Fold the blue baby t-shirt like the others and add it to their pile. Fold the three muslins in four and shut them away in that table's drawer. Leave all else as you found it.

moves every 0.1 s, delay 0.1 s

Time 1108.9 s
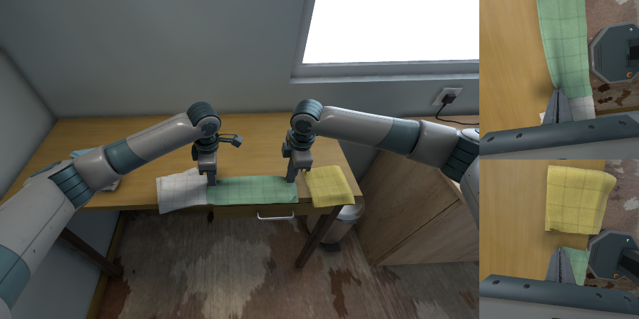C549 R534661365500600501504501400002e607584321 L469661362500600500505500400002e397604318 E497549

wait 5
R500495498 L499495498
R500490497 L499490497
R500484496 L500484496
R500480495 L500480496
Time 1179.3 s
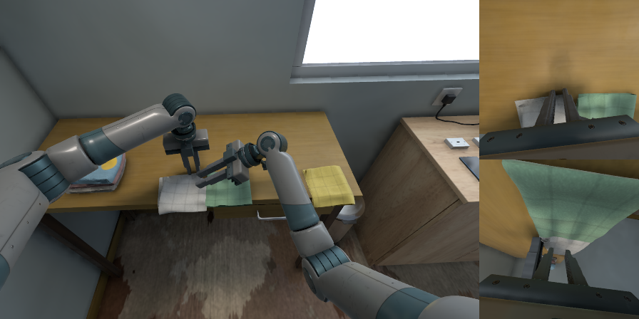C549 R458653359418557497505501400030e543646288 L452662375500600503598500518019e388596318 E497549

R496503500
R496502500
R497502500
hold
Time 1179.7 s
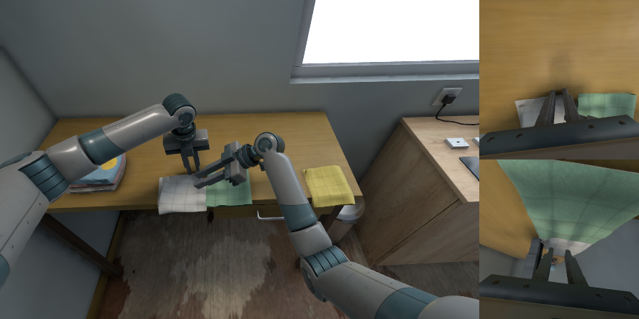C549 R457654360418556497505501400030e542646288 L452662375500600503598500518019e388596318 E497549

hold
hold
R498500497500500501500
R496501496499500502500
R494502495
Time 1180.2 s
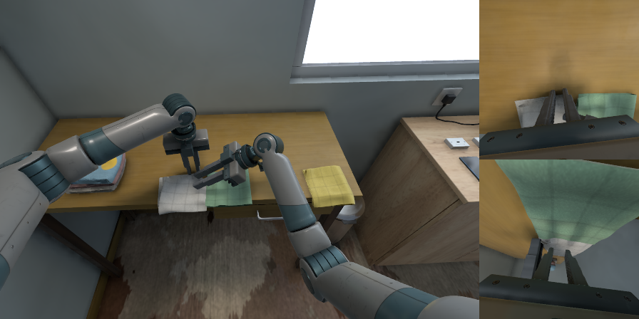C549 R456655359417556497505501400030e542646288 L452662375500600503598500518019e388596318 E497549

R493503495499500502500
R493505496
R494506497500500502500
R496507498
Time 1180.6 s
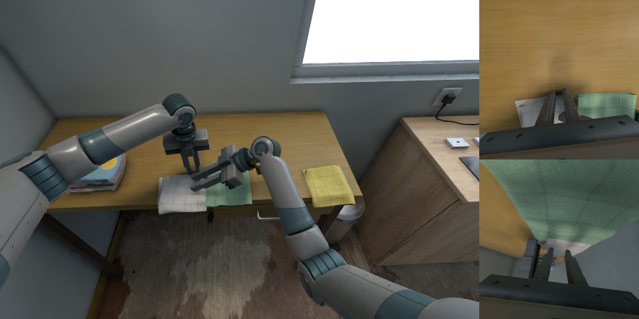C549 R454656358416554496505500400030e541646286 L452662375500600503598500518019e388596318 E497549

R497506498
R498504498 L501502498500501500500
L502502497500502500500
L503501496500503500500
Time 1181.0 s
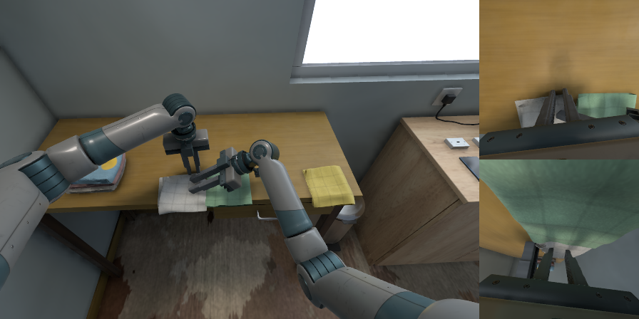C549 R452658358416553496505500400030e540647285 L452662375500600503598500517019e388596318 E497549

L504501495500503500500
L505502494500503500500
L505502494500503500500
L505501493500504500500
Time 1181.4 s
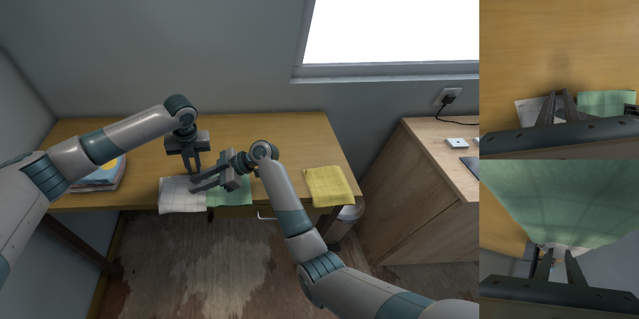C549 R452659358416553496505500400030e540647285 L453662374499600504599500514019e388596318 E497549

L505501494
L504502495500502499500
hold
hold
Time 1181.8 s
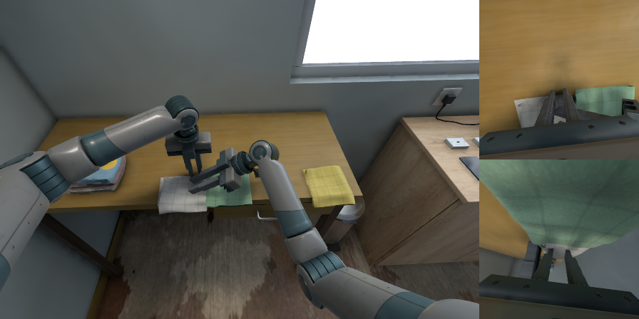C549 R452659358416553496505500400030e540647285 L454662373500600504599500511019e388596318 E497549

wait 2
L502502497500501500500
L504502495500502500500
L505502494500503500500
L505502493500504500500
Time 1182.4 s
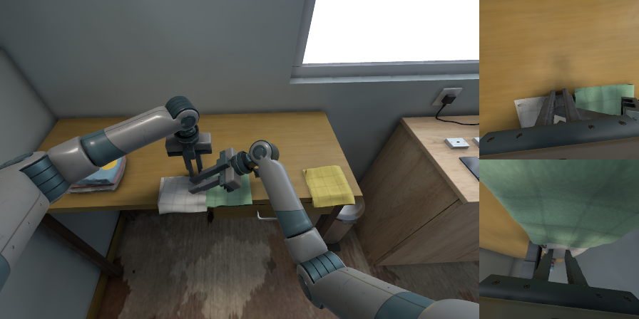C549 R452659358416554496505500400030e540647285 L455662372500600504600500509019e388596318 E497549

L505502493
L505502494500503499500
L504502494500503499500
L504502495
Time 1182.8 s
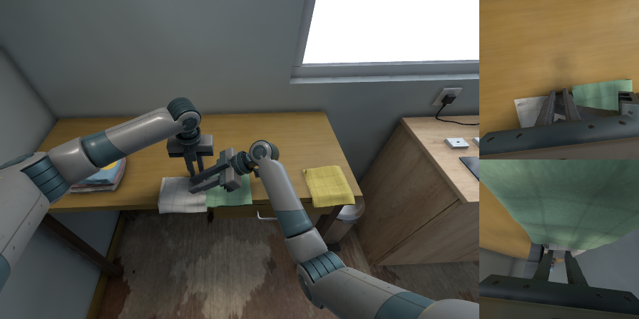C549 R452659358416553496505500400030e540647285 L456662371500600504600500505019e388597318 E497549

hold
L502502497499501500500
hold
hold
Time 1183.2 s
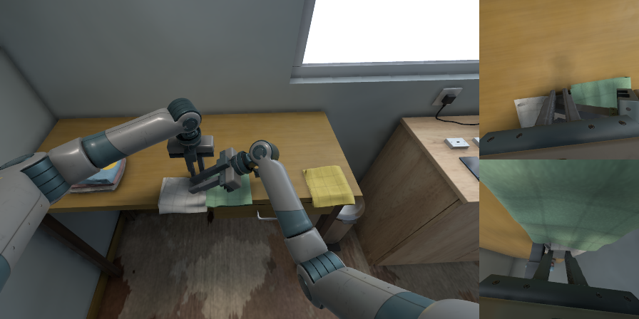C549 R452659358416554496505500400030e540647285 L457662370500600504600500503019e388597317 E497549

hold
R507488498501500499500e500499502 L501497498
R513477495502501497500 L501493499
R520470492507502493500 L501487500500500499500
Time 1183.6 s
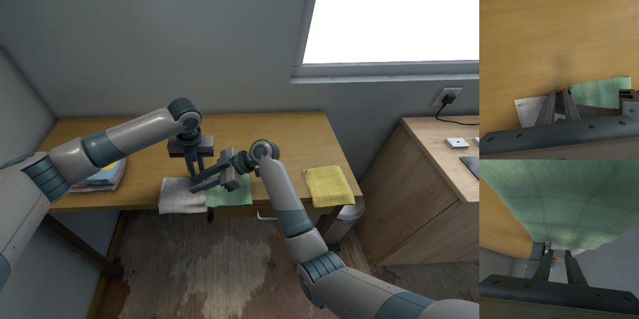C549 R453657357416554496505501400030e540647285 L457662370500600503600500503019e388597317 E497549

R524470490512502488503 L500482501500500498503
R526473488515502485500 L497480501499499497500
R526475487516503484500 L494481501499499496503e491490500
R526481486516503484500 L490483501498499496500
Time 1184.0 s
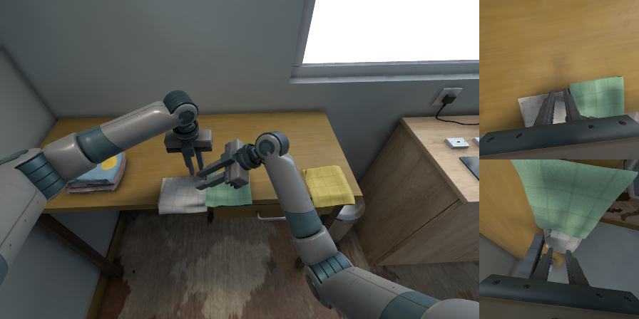C549 R461647354424565507503514401033e545647285 L456656371502600503600498504023e387595318 E497549

R524485485515503484500 L488484501499499496500
R522490486514502485500e512500500 L488485501499499496500
R518493487512502488500 L489488501499500497500
R512496491507501492500 L492492500499500498500
